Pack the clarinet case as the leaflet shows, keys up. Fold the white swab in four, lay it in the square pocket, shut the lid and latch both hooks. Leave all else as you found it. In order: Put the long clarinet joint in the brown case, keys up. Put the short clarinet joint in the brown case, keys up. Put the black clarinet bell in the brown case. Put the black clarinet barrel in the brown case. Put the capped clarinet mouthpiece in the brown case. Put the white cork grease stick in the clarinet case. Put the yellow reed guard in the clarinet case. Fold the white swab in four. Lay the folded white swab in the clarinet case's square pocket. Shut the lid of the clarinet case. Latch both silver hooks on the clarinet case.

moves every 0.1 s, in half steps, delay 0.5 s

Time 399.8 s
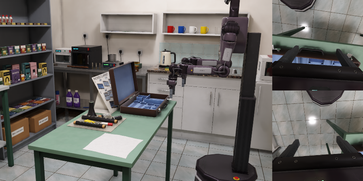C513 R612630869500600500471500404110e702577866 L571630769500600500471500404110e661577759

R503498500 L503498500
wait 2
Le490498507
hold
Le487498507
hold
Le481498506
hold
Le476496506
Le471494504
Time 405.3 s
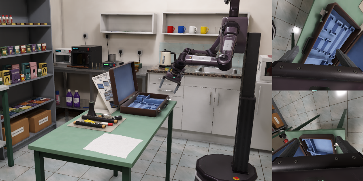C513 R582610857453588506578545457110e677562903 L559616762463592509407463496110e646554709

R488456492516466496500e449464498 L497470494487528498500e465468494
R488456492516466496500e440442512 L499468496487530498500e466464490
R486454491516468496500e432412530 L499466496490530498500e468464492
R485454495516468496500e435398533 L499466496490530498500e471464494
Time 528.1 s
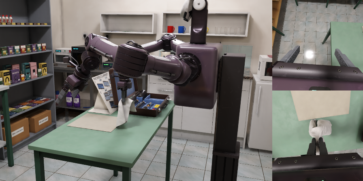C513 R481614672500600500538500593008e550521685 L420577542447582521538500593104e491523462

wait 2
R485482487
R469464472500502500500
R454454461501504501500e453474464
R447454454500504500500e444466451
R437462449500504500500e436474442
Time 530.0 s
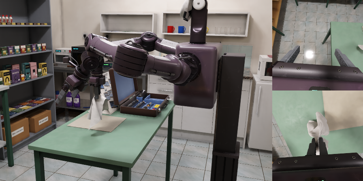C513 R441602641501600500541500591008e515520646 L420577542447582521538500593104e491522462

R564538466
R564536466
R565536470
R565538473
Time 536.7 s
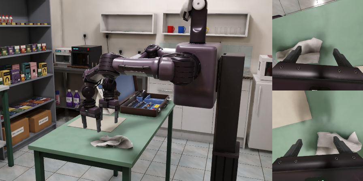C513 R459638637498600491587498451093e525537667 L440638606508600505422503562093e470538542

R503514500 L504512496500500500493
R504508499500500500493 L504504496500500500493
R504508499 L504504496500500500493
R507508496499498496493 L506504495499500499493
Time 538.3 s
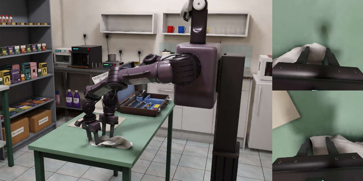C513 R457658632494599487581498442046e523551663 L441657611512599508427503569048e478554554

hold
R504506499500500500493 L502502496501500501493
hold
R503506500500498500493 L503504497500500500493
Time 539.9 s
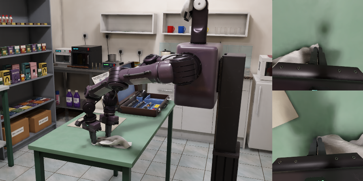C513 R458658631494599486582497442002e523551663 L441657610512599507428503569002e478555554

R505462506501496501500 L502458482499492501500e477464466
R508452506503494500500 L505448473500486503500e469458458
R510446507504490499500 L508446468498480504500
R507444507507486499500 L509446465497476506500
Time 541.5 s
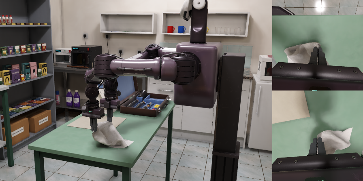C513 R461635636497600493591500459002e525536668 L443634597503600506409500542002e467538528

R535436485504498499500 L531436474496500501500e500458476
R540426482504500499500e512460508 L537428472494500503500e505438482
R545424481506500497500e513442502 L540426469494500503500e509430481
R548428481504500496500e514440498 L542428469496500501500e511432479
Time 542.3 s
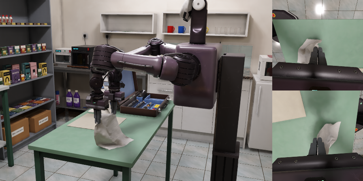C513 R468620632498600497591501459002e529528671 L450619592500600503409499541002e467528522

R550458478e521470502 L548458472e518462475
R548464481e520472501 L545464472e514474474
R539470483e519468497 L536470478e514476482
R529478487e513476496 L526478484e516472491
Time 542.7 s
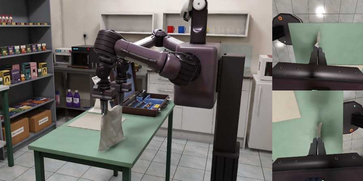C513 R479605628499600499591500459002e535511671 L460604584500600501409500541002e470512514

R517488492 L516488491
hold
hold
hold
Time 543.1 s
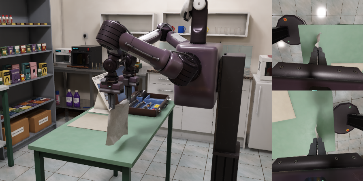C513 R489597623499600500591500459002e541504672 L469596579500600500409500542002e474504507

hold
hold
L506498500
hold
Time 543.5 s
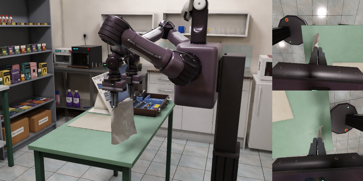C513 R491595622500600500591500459002e542503672 L471595577500600500409500541002e476502507

R501498499
hold
hold
hold
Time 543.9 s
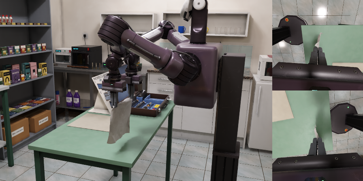C513 R491595622500600500591500459002e542503672 L471595577500600500409500541002e476502507

hold
hold
hold
hold
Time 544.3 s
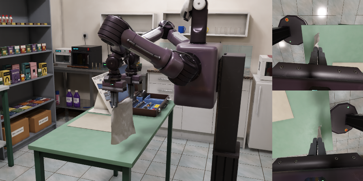C513 R491595622500600500591500459002e542503672 L471595578500600500409500541002e476502507

hold
hold
hold
hold
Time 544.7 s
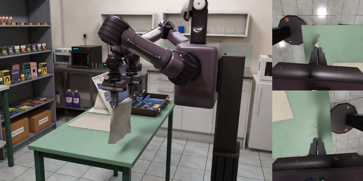C513 R491595622500600500591500459002e542503672 L471595578500600500409500542002e476502507

hold
hold
hold
hold
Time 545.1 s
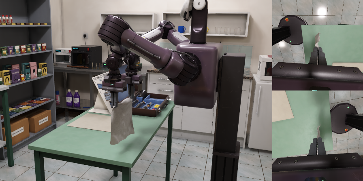C513 R491595622500600500591500459002e542503672 L471595578500600500409500542002e476502507

R499516501 L500514500
R494532505 L493532501
R480544510 L477544508
R467548517 L465548515
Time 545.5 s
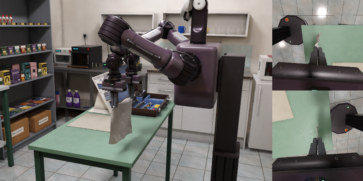C513 R491595622500600500591500459002e542503672 L471595578500600500409500542002e476502507

R458548519 L457548521
R455546519 L454546521
R451548521e467524479 L451548521e490524542
R448550523 L447550522500500503500
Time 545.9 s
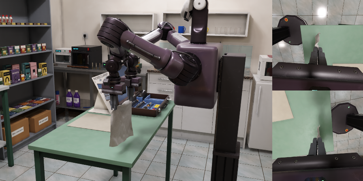C513 R490600623500600500591500459002e541504672 L470600578500600500409500541002e474504508

R447550525 L445550523
R445552526 L445552526
R444552524 L445552526
R445552523 L445550526
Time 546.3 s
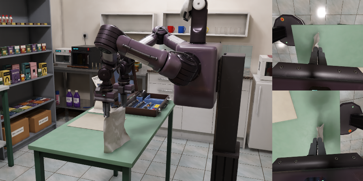C513 R480611628500600500591499459002e535510670 L459611583501600500409501541002e471510514

R445550523 L445550523e496558549
R447550525e463560463 L445550523e501566551
R447546522e466566460 L448548523e505570553
R450544522e469566455 L450542522e514568560
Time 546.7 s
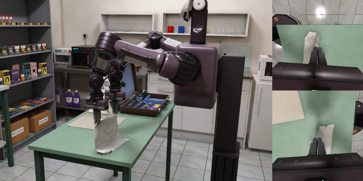C513 R466624634500600500591499459002e525519664 L445624589500600500409500542002e469519527

R454538521e471564448 L454538521e521568565
R460534518e474564439 L458534517e530568568
R468526516e477560437 L467528511e538566571
R475520512e482550436 L474518510e544560568
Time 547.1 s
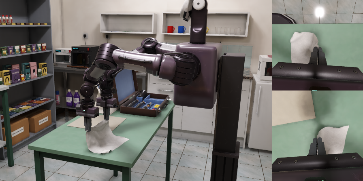C513 R455635639501600500591499459002e520528659 L434634594500600500409500542002e469528535

R488510505 L487508507e533540548
hold
hold
hold
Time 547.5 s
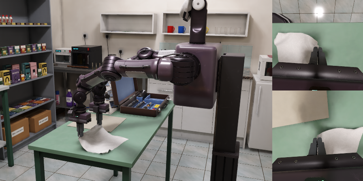C513 R444643644500600499591499459002e514541649 L424643599500600500409501542002e473542547

hold
R506498500
L507496493
L509496489
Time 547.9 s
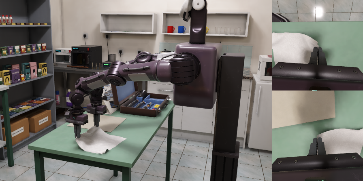C513 R441645645500600500591500459002e512546642 L420645601500600500409500542002e478549556

hold
hold
hold
R507498499
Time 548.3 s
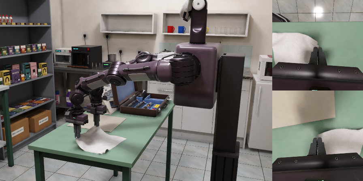C513 R441645645500600500591500459002e512546642 L420645601500600500409500542002e478549556

R510498499 L509500492
R521492494503500503500 L520494487501498504500
R532482487505500509500e524484568 L529482484504498510500e462476423
R535476485507500513500e531492575 L530472486507500513500e465482415
R542476483506500516500e538496574 L539474483508502514500e473492411
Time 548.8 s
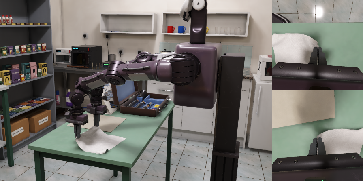C513 R441645645500600500591500459002e512546642 L420645600500600500409500542002e477548554

R549478479508500520500e546504574 L548476481509502519500e479504403
R553478475509500522500e548508567 L552478480510500523500e487516409
R561496471512500525500 L558498477512500527500e495522418
R569522469513498529500 L562526473513500529500
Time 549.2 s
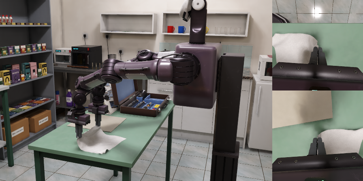C513 R444644644497600502591504459002e515543651 L423644598496600501409496541002e472544544

R571542468512498527500 L563542474512500527500
R565548470510500526500 L559548476512500525500
R558548474509500522500 L555548477510500520500
R556544476509500519500 L552544477508500517500
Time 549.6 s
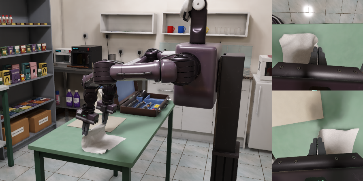C513 R453639640482598508589519460002e526543668 L432638594481598508411480540002e466544522

R546534479506500516500e503524494 L543534482505500514500
R535526485505500512512 L533526486505502512512
R520516492 L519516491
hold
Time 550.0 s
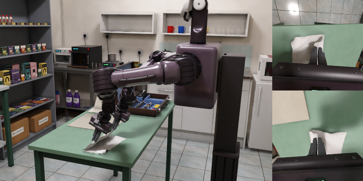C513 R468646633463591517583541463002e533548675 L445646589462591517417458537002e467550509

hold
hold
hold
hold
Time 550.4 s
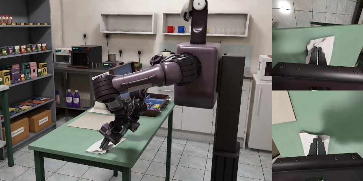C513 R478655628452585522578553465002e535554675 L455655584452585522423447535002e468556505

hold
hold
hold
hold
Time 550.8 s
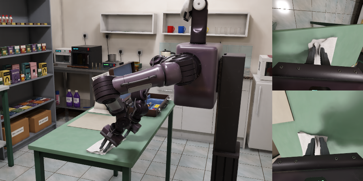C513 R478655628452585522578553465014e535554675 L455655584452585522423447535014e468556505

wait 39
R501498499 L503496500
R512478492 L513476493e500488500
R525452483501496499540 L525452485499500501540
R520444474503486494540 L521432470496508501540
R506456465506476486540 L508422452489520500540
R492468461508470482540 L488420440486526499540
R483478464508468482540 L479424435483530499540e519438426
R483482467507468480529 L476426438482532501540e523442430
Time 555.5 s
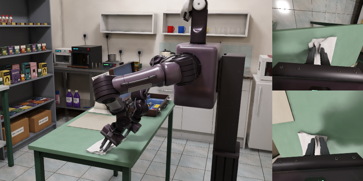C513 R479654628452585522578552465014e535554675 L456653584452585522423447536014e468555504

R484482468507470480500 L478428441482532501540e531452433
R484482468506470483500 L478430447481530503540
R483482467506468483500 L475434452483530505527
R482484468506468483500e472480466 L472438461483530505500
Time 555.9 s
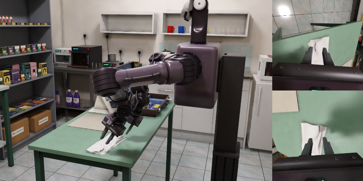C513 R481644621456588517586546481037e532550673 L457637574454586522428450548035e470545492

R479486471505468485500e475480466 L470442465483530508500
R476488471503468486500 L469444469483530511500
R476490471503466486500 L470446473484530509500
R476492471503466486500 L468446477484530509500
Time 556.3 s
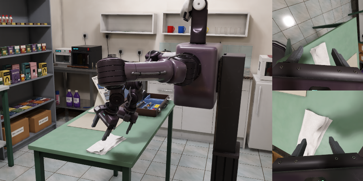C513 R476640613466593513594534505066e526546668 L452621561458589521443457570091e477534477

R473492473502466487500 L468448480484530512500
R470494473500466489500 L468452483484530512500
R469498475500466489500 L468452483484528512500
R467500476500466489500 L468452486485528514500
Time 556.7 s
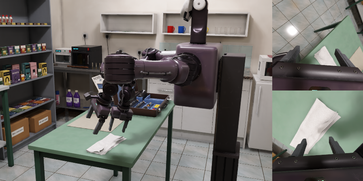C513 R471638606475596509593521529066e520542660 L445609553458589519464465586104e483530469

R466500474499466490500 L468454486485530514500
R466500474499466490500 L468454489485530514500e507486496
R467500476499464490500 L468454489485530514500
R468500477499466490500 L469454487485528514500
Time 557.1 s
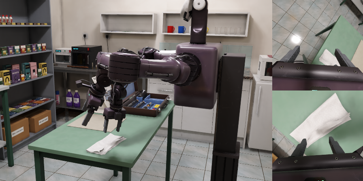C513 R464636599484599505582510556066e514540650 L436596548455587518491475596104e487527464

R470500479499468490500 L472458487487526512500
R475500482500474492500 L476464492488524511500
R482500486500480494500 L480470493490520509500
R492498494499488499500 L489480497494512505500
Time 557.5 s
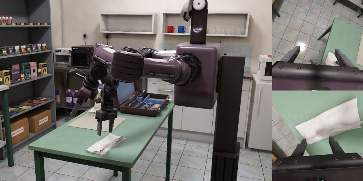C513 R456637594491600502568505573066e511540641 L429588545451585519512485598104e489526463

R500498500
hold
hold
hold
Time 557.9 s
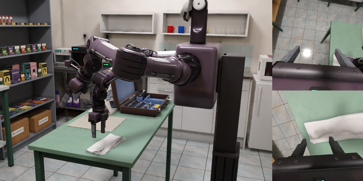C513 R449637589499600500549500587066e508540627 L422579542448582521533497594104e491525461

L503498500
hold
R506498503 L503498506
L501498507
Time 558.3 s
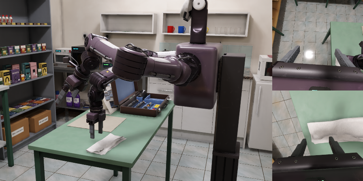C513 R447637589500600500544500590066e508541624 L421576542447582522538500593104e491525461

hold
L503498503
hold
hold
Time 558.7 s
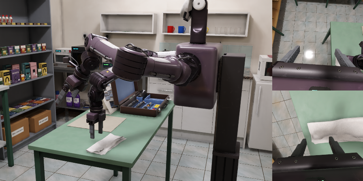C513 R447637588500600500544500590066e508541624 L420577542447582522538500593104e491525461

R512500510500510500484 L511510509500492494460
R519502521500522500500 L518526516499482487460
R523504528500528500500 L523536522501476483460
R524506529500532500500 L526542525501474480500
R527506529500534500500 L529544525500472479460e464484549
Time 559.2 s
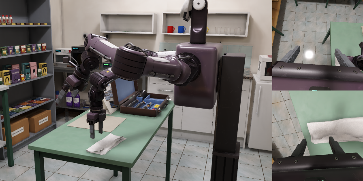C513 R447637589500600500544500590066e508541624 L420577542447582522538500593104e490524462

R527506529500534500500 L529544525502470479464e468480551
R527506529500534500500 L527542524502470479500e472478550
R526504528500534500500 L530542524501472480500e474480551
R526504531500532500500 L529542525501472480500e474486554
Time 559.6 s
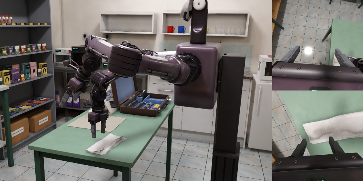C513 R451638593500600500558500581063e509542633 L424583546453587515524496597093e484522469

R527506529499532499500 L529544528502472479500e475492553
R527506529499534499500 L529544528502472479500e478492553
R524506529500534500500 L529544528501470480500e478500553
R524506529500534500500 L530546530501470483500e478512550
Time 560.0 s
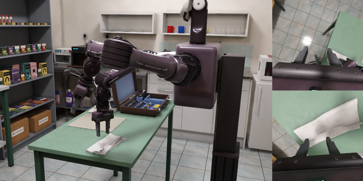C513 R455640598499600500575500566050e511543640 L428592551464593508504493600050e479518477

R527506529500534500500e513504526 L531548531502470485500e480522543
R527506529500534500500e514504528 L530548532502468485500e480526543
R524504529500534500500 L530550535503468486500
R526506531500534500500 L531552537503468489500
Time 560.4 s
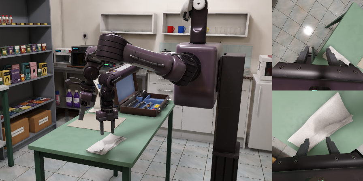C513 R461641605500600500591500541050e515546651 L435603557479598502478494597050e473516491

R526506528500532500500 L531554540502466490500
R526506528500532500500 L531556540502466493500
R527506529500534500500 L531556542502466496500
R526506531500534500500 L531556542502466496500
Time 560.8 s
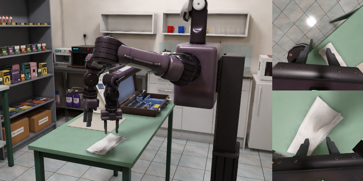C513 R466643612500600500599500516050e519547658 L441614564492600499455497589050e469521500

R524504529500532500500 L531558542501464499500
R523504525500530500500 L527556541500466500500
R522506524500528500500 L524552538500470500500e499538547
R518504519500524500500 L521542532501476501500e500530541
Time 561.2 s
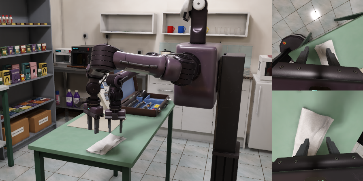C513 R471644618500600500600500490050e524549665 L447627572499600500433499575050e466530508

R514502515500518500500 L517530522501482501500e502522528
R510500507500510500500 L509516510500490500500
L504504502500496500500
hold
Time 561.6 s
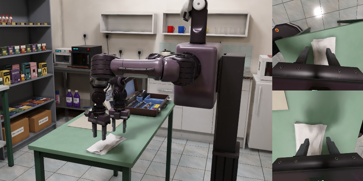C513 R476645623499600500595500469050e528551669 L452638581500600500418500557050e466537515

hold
R501498499
hold
R501498499 L501498499
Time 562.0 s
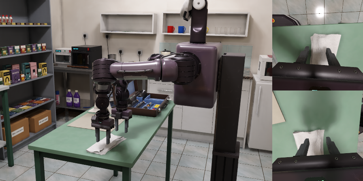C513 R478646627499600500590500456050e531552672 L456646586500600500411500545050e466542521

R500498497
hold
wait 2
R503510500500500500493 L500510497500500500493
R503520503 L499520496
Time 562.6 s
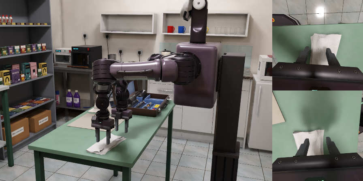C513 R478646627499600500590500456050e531552672 L456646586500600500410500544050e466542521

R503526503500500500493 L499528496500500500493
R501526501500500500500 L497528497
R501524499500500500493 L500526497
R503520497 L500520497501500501493
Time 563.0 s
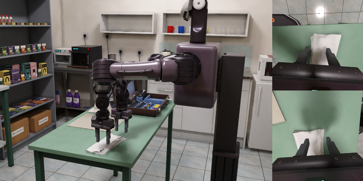C513 R478647627499600500590500456050e531552672 L456646586500600500410500544050e466542521

R503516500 L503518497
R503514500 L503516497500500500493
R503508500500500500493 L501508499
L501502499500500500493
